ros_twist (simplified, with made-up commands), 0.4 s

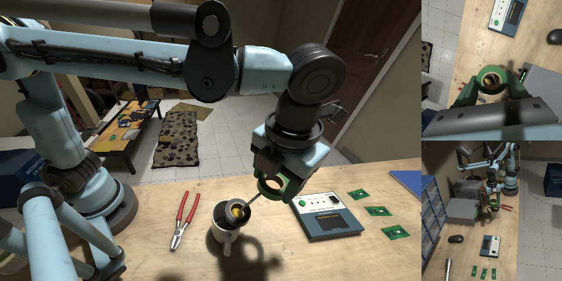R 279 -341 220, 14 -2 -99, -17 -99 0, 60. Camera 61 -380 477, 55 55 -63, 71 -71 0

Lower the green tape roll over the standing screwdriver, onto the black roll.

twist: {linear: {x: -0.014, y: 0.013, z: -0.021}, angular: {x: 0.00, y: 0.00, z: -0.01}}
gripper: {position: 0.050}
